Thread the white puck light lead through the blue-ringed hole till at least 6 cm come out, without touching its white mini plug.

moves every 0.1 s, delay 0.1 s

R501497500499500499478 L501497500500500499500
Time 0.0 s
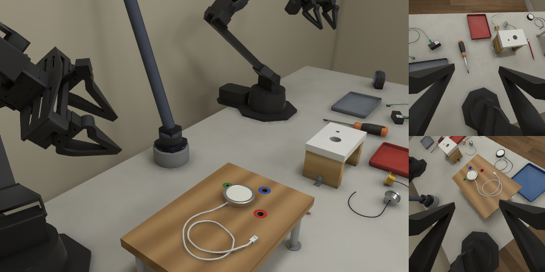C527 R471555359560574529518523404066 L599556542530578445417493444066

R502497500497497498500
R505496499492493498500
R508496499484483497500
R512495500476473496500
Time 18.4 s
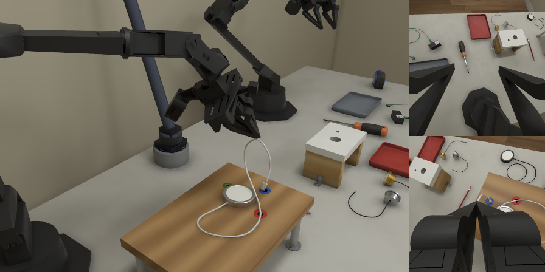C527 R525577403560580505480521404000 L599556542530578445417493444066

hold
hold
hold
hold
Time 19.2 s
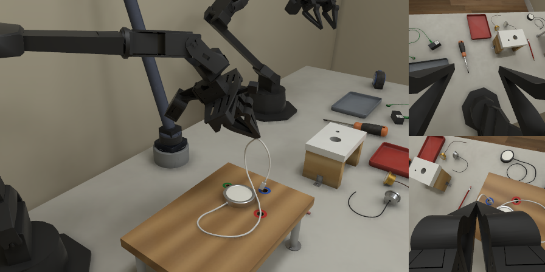C527 R526577403560580505480521404000 L599556542530578445417493444066

hold
hold
hold
hold
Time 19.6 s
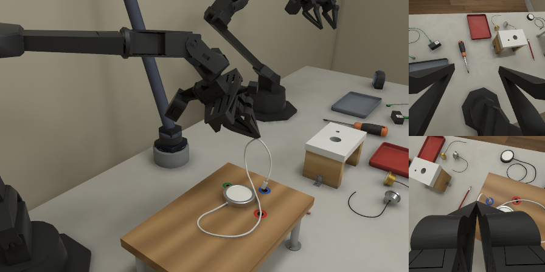C527 R526577403560580505480521404000 L599556542530578445417493444066

hold
hold
hold
hold
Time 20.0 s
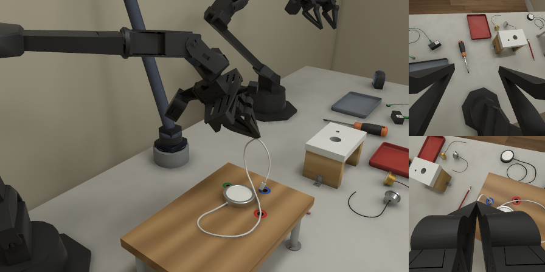C527 R526577403560580505480521404000 L599556542530578445417493444066

hold
hold
hold
hold
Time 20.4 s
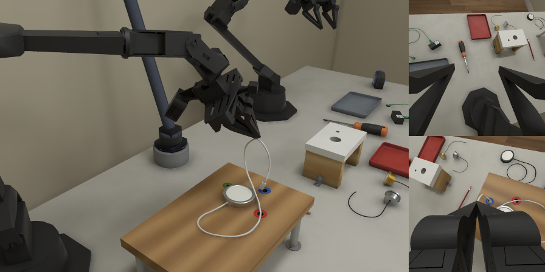C527 R526577403560580505480521404000 L599556542530578445417493444066

hold
hold
hold
hold
hold
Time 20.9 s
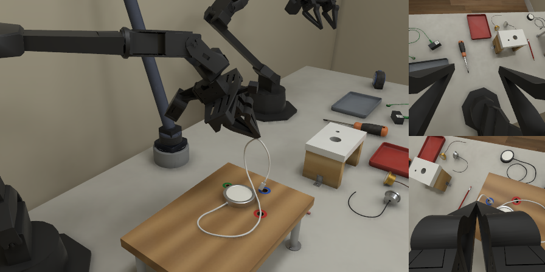C527 R526577403560580505480521404000 L599556542530578445417493444066

hold
hold
hold
hold
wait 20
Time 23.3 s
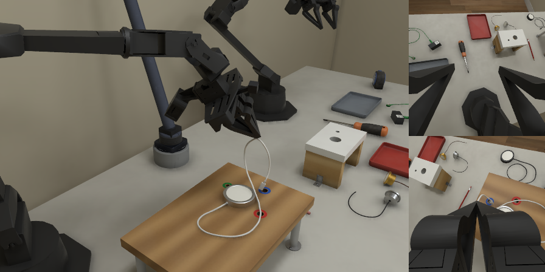C527 R526577403560580505480521404000 L599556542530578445417493444066

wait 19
R502492503
R503492504
R505491505
R506491506
R507491506
R508491506
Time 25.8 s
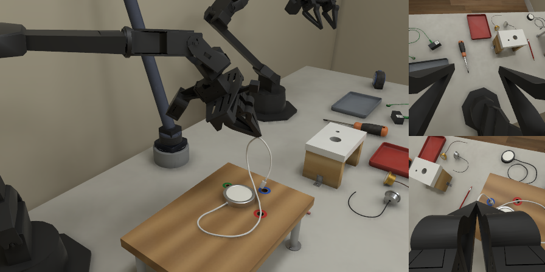C527 R526577404560580505480521404000 L599556542530578445417493444066

R507491505
R506491504
hold
R504492503
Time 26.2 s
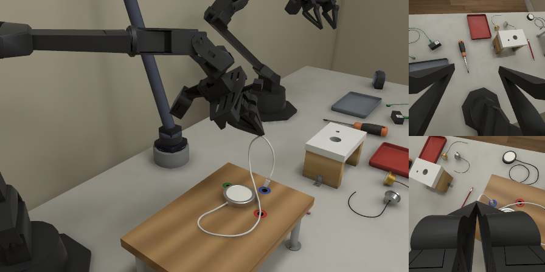C527 R528577405560580505480521404000 L599556542530578445417493444066

hold
hold
hold
hold
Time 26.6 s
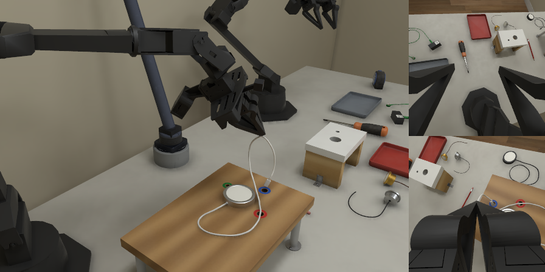C527 R528577405560580505480521404000 L599556542530578445417493444066

hold
hold
hold
hold
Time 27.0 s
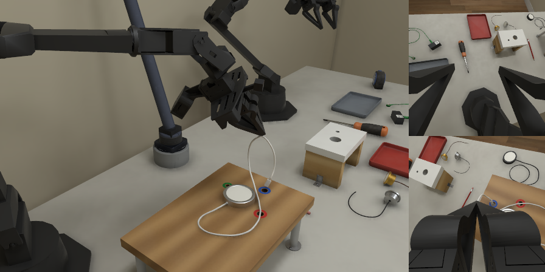C527 R528577405560580505480521404000 L599556542530578445417493444066

hold
hold
hold
hold
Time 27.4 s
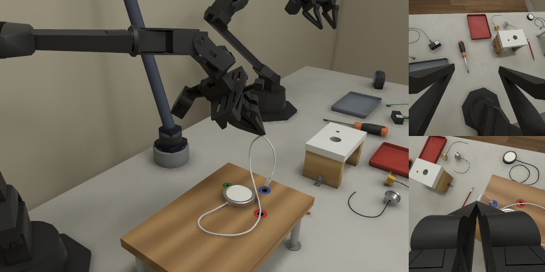C527 R528577405560580505480521404000 L599556542530578445417493444066

hold
hold
hold
hold
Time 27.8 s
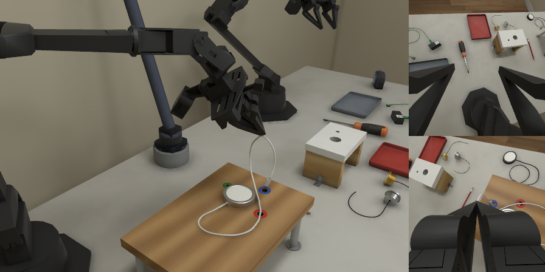C527 R528577405560580505480521404000 L599556542530578445417493444066

hold
hold
hold
hold
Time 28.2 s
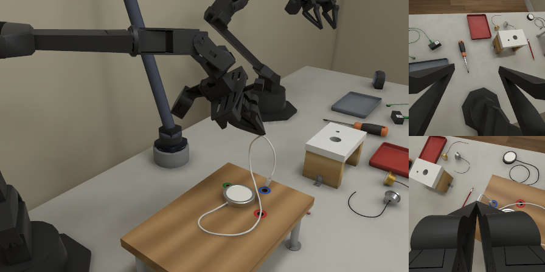C527 R528577405560580505480521404000 L599556542530578445417493444066

hold
hold
hold
hold
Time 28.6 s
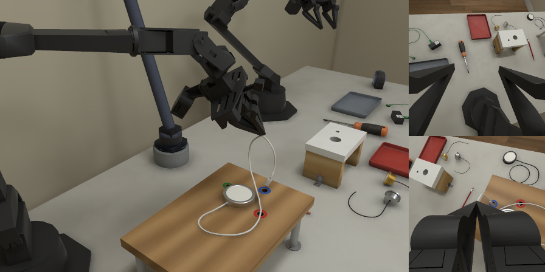C527 R528577405560580505480521404000 L599556542530578445417493444066

hold
hold
hold
hold
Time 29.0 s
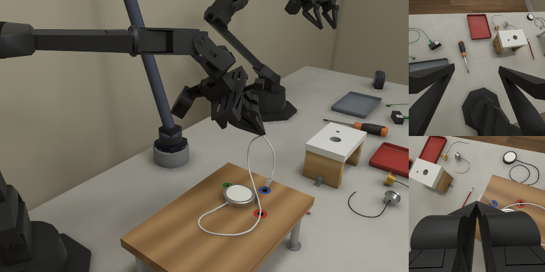C527 R528577405560580505480521404000 L599556542530578445417493444066

hold
hold
hold
hold
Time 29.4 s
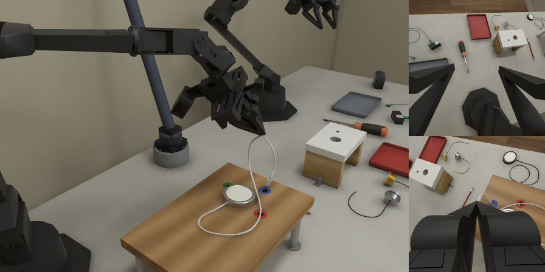C527 R528577405560580505480521404000 L599556542530578445417493444066

hold
hold
hold
L500498499
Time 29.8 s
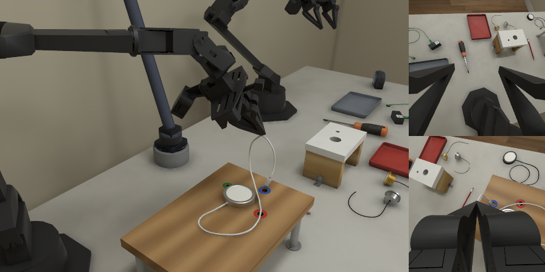C527 R528577405560580505480521404000 L599556542530578445417493444066

hold
hold
hold
hold
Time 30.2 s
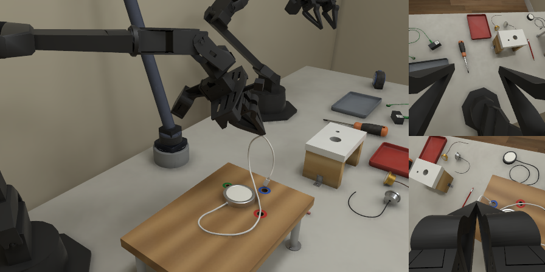C527 R528577405560580505480521404000 L599556542530578445417493444066

hold
hold
hold
hold
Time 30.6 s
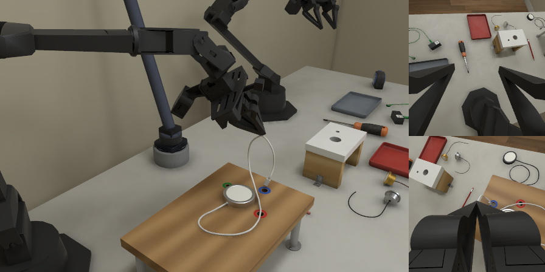C527 R528577405560580505480521404000 L599556542530578445417493444066

hold
hold
hold
hold
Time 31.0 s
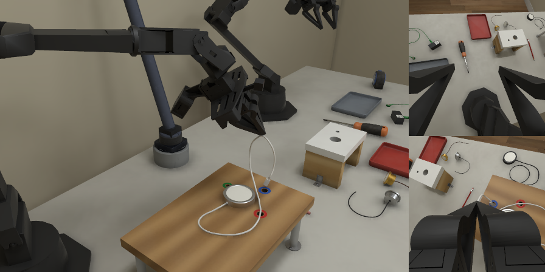C527 R528577405560580505480521404000 L599556542530578445417493444066

hold
hold
hold
hold
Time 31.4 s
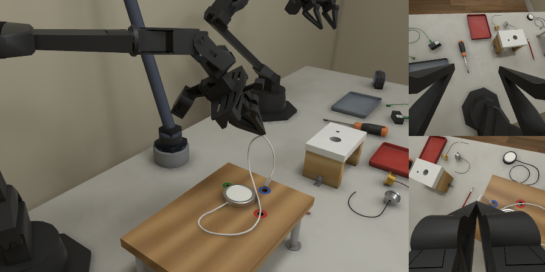C527 R528577405560580505480521404000 L599556542530578445417493444066

hold
hold
hold
hold
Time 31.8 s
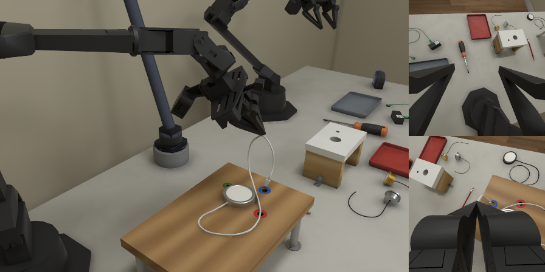C527 R528577405560580505480521404000 L599556542530578445417493444066

hold
hold
hold
hold
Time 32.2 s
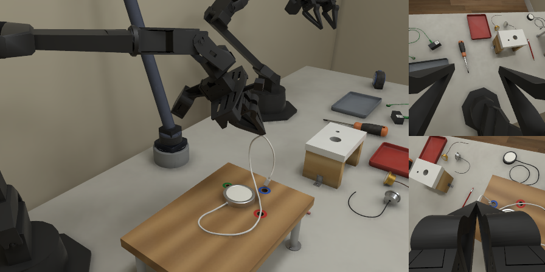C527 R528576405560580505480521404000 L599556542530578445417493444066

hold
hold
hold
hold
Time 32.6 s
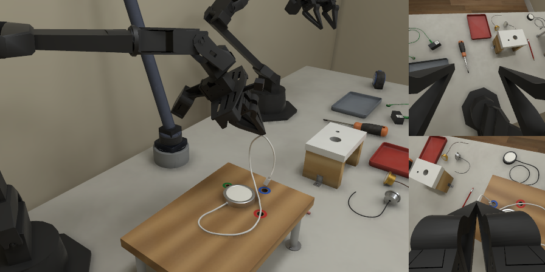C527 R528576405560580505480521404000 L599556542530578445417493444066

hold
hold
hold
hold
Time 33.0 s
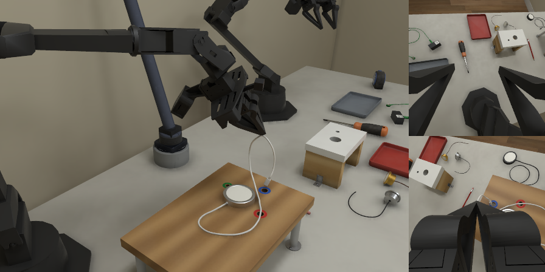C527 R528576405560580505480521404000 L599556542530578445417493444066

hold
hold
hold
hold
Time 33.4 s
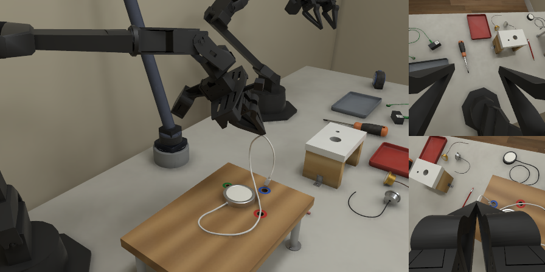C527 R528576405560580505480521404000 L599556542530578445417493444066

hold
hold
hold
hold
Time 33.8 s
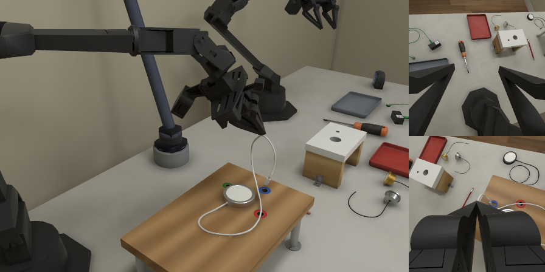C527 R528576405560580505480521404000 L599556542530578445417493444066

hold
R500490500
R499488498502500497500
R498488496
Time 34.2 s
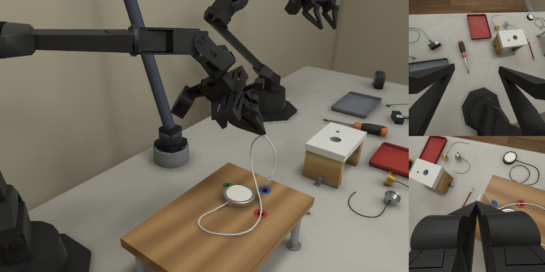C527 R528576405560580505480521404000 L599556542530578445417493444066

R497488494
R497489493
R497491495
R499494496
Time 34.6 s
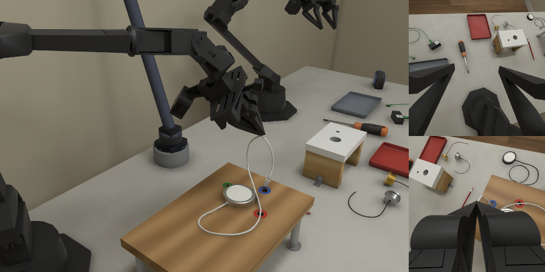C527 R528576404560580506480522404000 L599556542530578445417493444066

R499496498
R500498498501500498500
R500500499
R500501499500501498500
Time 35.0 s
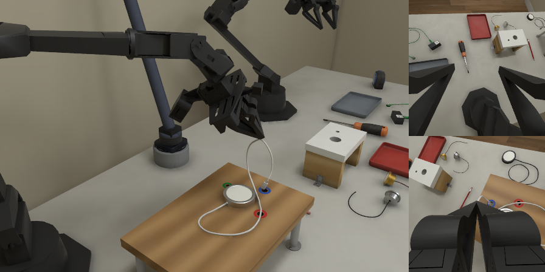C527 R527578403560579506480522404000 L599556542530578445417493444066

R500502500
R500502501
R500501502500499499500
R500500502
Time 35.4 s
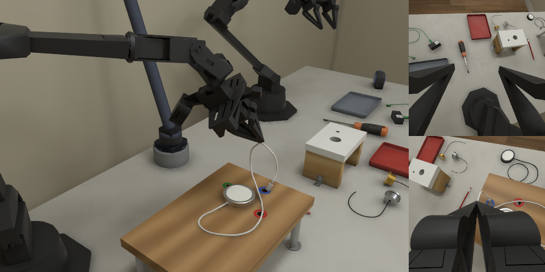C527 R527580403561579505479522405000 L599556542530578445417493444066

R501499501
hold
hold
hold
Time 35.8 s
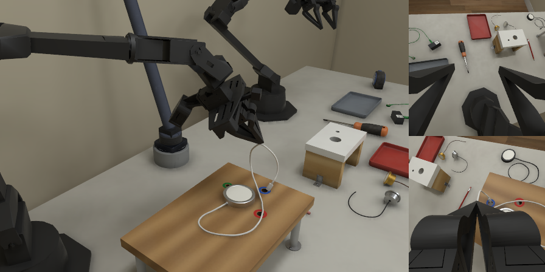C527 R527580403561579505480521404000 L599556542530578445417493444066

R499490501501499498500
R498484502502499497500
R498481502
R498479503
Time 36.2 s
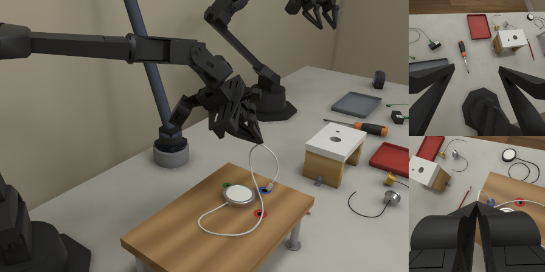C527 R527580404560580505480521404000 L599556542530578445417493444066

R498478503
hold
hold
R500482502
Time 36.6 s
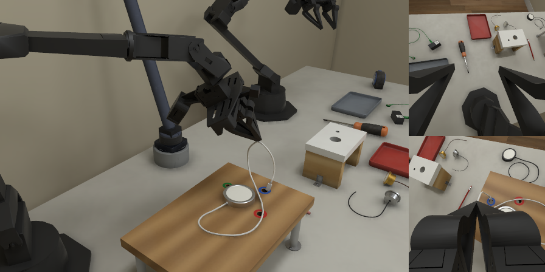C527 R526579404560580506481521404000 L599556542530578445417493444066

hold
hold
hold
hold
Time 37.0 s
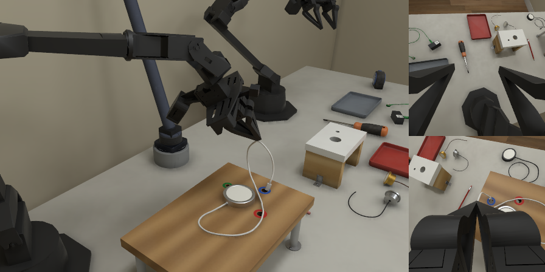C527 R526579404560580506480521404000 L599556542530578445417493444066

hold
hold
hold
hold
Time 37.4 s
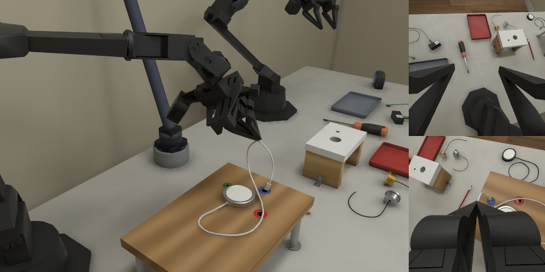C527 R526579404560580506480521404000 L599556542530578445417493444066

hold
hold
hold
hold
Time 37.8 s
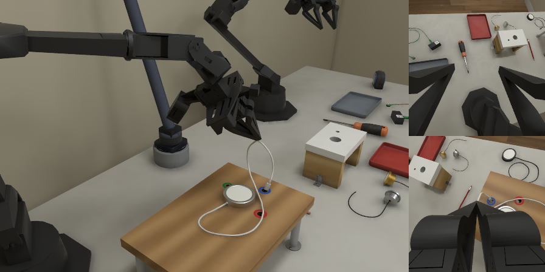C527 R526579404560580506480521404000 L599556542530578445417493444066

hold
hold
hold
hold
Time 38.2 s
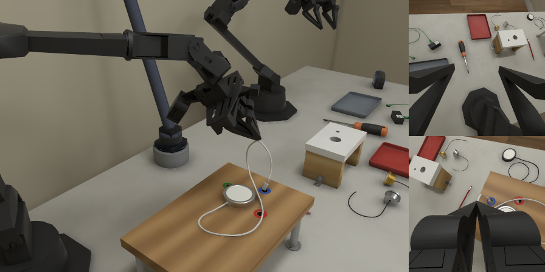C527 R526579404560580506480521404000 L599556542530578445417493444066

hold
hold
hold
hold
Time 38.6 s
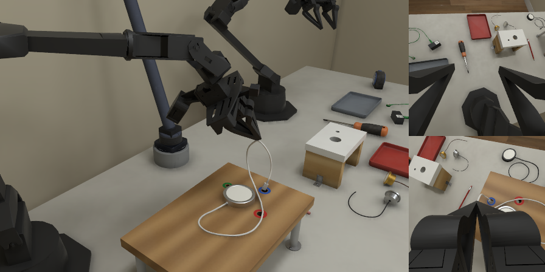C527 R526579404560580506480521404000 L599556542530578445417493444066

hold
hold
hold
hold
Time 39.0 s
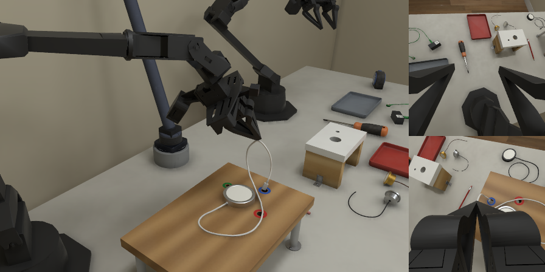C527 R526579404560580506480521404000 L599556542530578445417493444066

hold
hold
hold
hold
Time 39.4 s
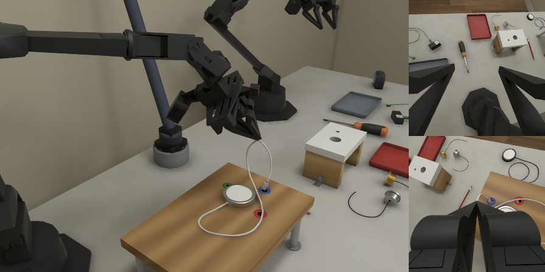C527 R526578404560580506480521404000 L599556542530578445417493444066

hold
hold
hold
hold
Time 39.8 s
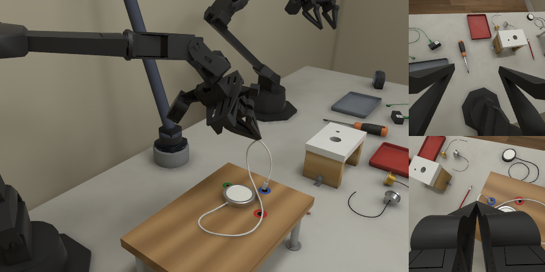C527 R526578404560580506480521404000 L599556542530578445417493444066

hold
hold
hold
hold
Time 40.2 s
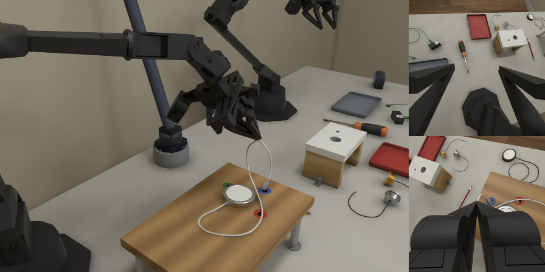C527 R526578404560580506480521404000 L599556542530578445417493444066

hold
hold
hold
hold
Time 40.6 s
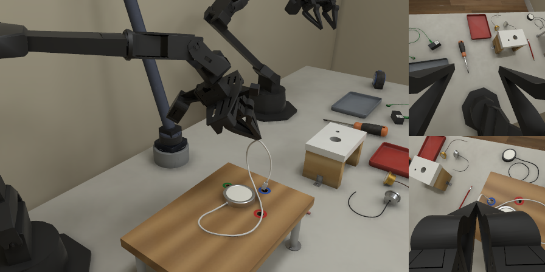C527 R526578404560580506481521404000 L599556542530578445417493444066

hold
hold
hold
hold
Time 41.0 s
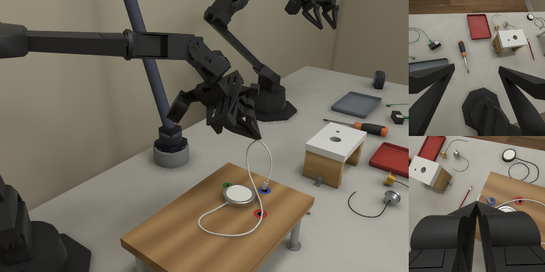C527 R526578404560580506481521404000 L599556542530578445417493444066

hold
hold
hold
R500487500
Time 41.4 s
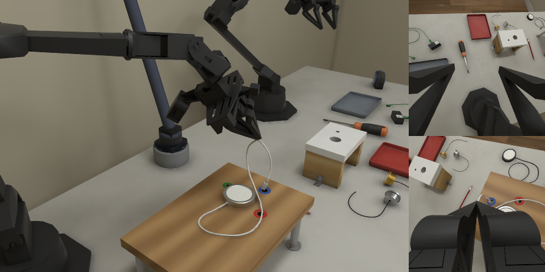C527 R526578404560580506481522404000 L599556542530578445417493444066

R499489498503500497500
R498489497
R498490496502500497500
R499492496
